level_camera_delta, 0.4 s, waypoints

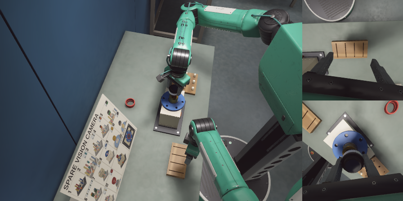R 137 885 652, 0 100 1, -70 0 72, 48. L 199 936 372, -1 100 0, -42 0 -91, 90. Base. Camera 1115, 3 83 55, 100 -3 0

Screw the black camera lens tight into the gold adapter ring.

R502513491500495500491 L499503499500500500500 B500500500
